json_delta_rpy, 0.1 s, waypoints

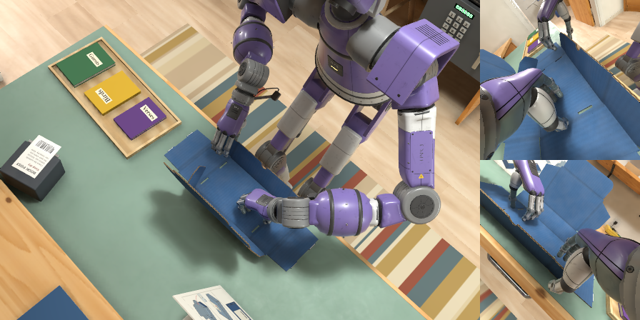R 312 -108 774, 20 6 -98, 94 28 21, 52, tips 15 13 124, 21 80 125, 4 80 125, -13 80 122. L 395 94 752, 1 -1 -100, -2 100 -1, 44, tips 12 -20 123, 22 -80 125, 4 -78 125, -13 -80 121. Base. Camera 961 435 2167, -40 -30 -87, -70 71 7

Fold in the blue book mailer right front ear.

{"right": {"position": {"x": 18.4, "y": -12.8, "z": 4.0}, "rotation": {"roll": -0.4, "pitch": 0.3, "yaw": 14.2}, "thumb": {"thumb_x": 0.2, "thumb_y": -0.1, "thumb_z": 0.0}, "index": {"index_x": 0.0, "index_y": 0.1, "index_z": 0.0}, "ring": {"ring_x": -0.1, "ring_y": -0.7, "ring_z": 0.0}}, "left": {"position": {"x": -2.8, "y": 5.5, "z": -13.4}, "rotation": {"roll": 0.7, "pitch": 0.5, "yaw": 0.4}, "grip": 0.71, "thumb": {"thumb_x": 10.2, "thumb_y": 23.3, "thumb_z": 0.2}, "index": {"index_x": -0.3, "index_y": -0.2, "index_z": 0.4}, "middle": {"middle_x": -0.2, "middle_y": -3.2, "middle_z": 0.9}, "ring": {"ring_x": 0.0, "ring_y": -0.2, "ring_z": 0.0}}, "base": {"forward": -0.7, "left": -0.3, "turn_left": 0.0}}
